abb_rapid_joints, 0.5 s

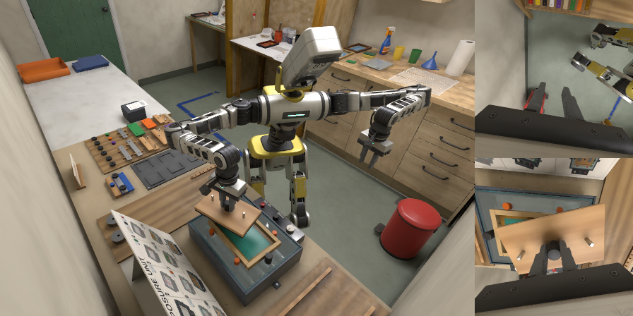R joints 92 64 -77 98 -87 105 79, 439 -340 196, 0 0 -100, -70 -71 0, 23. L joints 122 64 -104 129 -70 93 -5, 323 232 203, 0 0 -100, -93 -37 0, 32. Torso joints 383. Base. Camera 1025 -426 888, -76 15 -64, 19 98 1
T_ROB_R: MoveAbsJ [92.3,63.7,-76.5,97.5,-86.8,105.5,78.9], vmax, fine, tool0;
T_ROB_R: g_MoveTo 23.2;
T_ROB_L: MoveAbsJ [121.9,64.1,-104.4,128.8,-70.3,92.5,-4.9], vmax, fine, tool0;
T_ROB_L: g_MoveTo 32.5;
Set_torso [383.2];
Set_base [0.0,0.0,0.0];

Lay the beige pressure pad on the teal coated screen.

T_ROB_R: MoveAbsJ [89.1,54.1,-78.1,91.6,-90.0,100.9,98.9], vmax, fine, tool0;
T_ROB_R: g_MoveTo 13.4;
T_ROB_L: MoveAbsJ [121.9,64.2,-104.4,128.9,-70.3,92.5,-4.9], vmax, fine, tool0;
